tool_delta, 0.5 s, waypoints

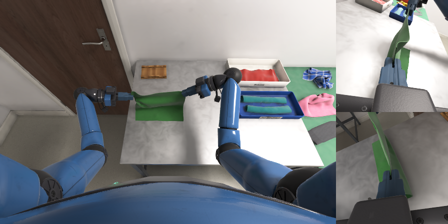R 84 598 448, -82 57 5, 16 15 98, 2. L -190 629 449, 97 22 12, 15 -15 -98, 2. Base. Head 0 60. Camera 756, 0 87 50, 100 0 0

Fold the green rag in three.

R469463514489500485498 L465533502504500519498 B500500500
